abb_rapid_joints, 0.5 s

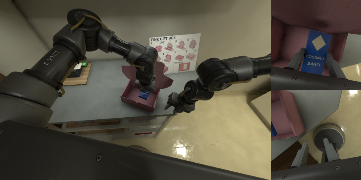R joints 101 26 -113 133 -59 -10 23, 389 -128 143, 4 21 -98, -19 -96 -21, 40. L joints 97 3 -112 103 -68 -13 -2, 504 25 121, 26 -5 -97, -19 -98 0, 56. Torso joints 826. Base. Head 11 54. Camera 122 14 652, 57 12 -81, 20 -98 0
T_ROB_R: MoveAbsJ [100.7,26.1,-113.1,132.7,-58.7,-10.1,23.2], vmax, fine, tool0;
T_ROB_R: g_MoveTo 39.9;
T_ROB_L: MoveAbsJ [97.1,3.3,-111.5,103.4,-67.6,-13.0,-1.8], vmax, fine, tool0;
T_ROB_L: g_MoveTo 55.7;
Set_torso [825.8];
Set_base [0.0,0.0,0.0];
Set_head [11.5,54.3];

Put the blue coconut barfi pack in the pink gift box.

T_ROB_R: MoveAbsJ [100.7,26.0,-113.1,132.5,-58.7,-10.0,23.2], vmax, fine, tool0;
T_ROB_L: MoveAbsJ [93.7,3.2,-113.3,101.8,-65.9,-16.0,-3.2], vmax, fine, tool0;
T_ROB_L: g_MoveTo 46.0;
Set_head [11.3,54.3];
